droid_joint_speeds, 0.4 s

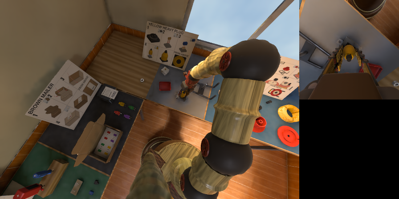R joints -32 35 15 106 0 24 154, 484 287 843, 0 -1 -100, -85 53 0, 43. Torso joints 255. Base. Camera 20 233 1720, 27 24 -93, 66 -75 0

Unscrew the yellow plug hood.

[0.00, 0.00, 0.00, 0.00, 0.00, 0.00, 0.00, 0.75, 0.000, 0.000, 0.000, 0.000]
